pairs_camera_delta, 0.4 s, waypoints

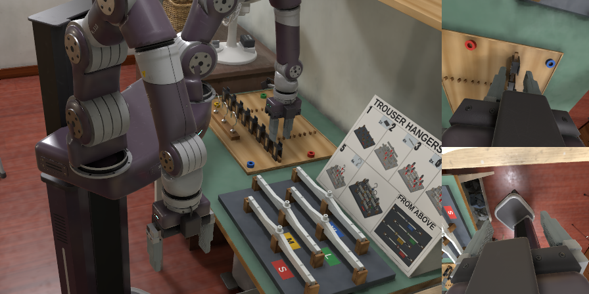R -76 200 1026, -6 84 54, -86 23 -46, 94. L 178 -37 1645, -6 85 53, -92 17 -37, 36. Base. Camera 931, 6 -84 -53

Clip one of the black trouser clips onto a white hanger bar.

R: position x=+0 y=+1 z=+0 | L: position x=+0 y=+0 z=+2 rotation rx=+0.2 ry=+0.0 rz=+0.0 | base forward=+0 left=+0 turn_left=+0.0
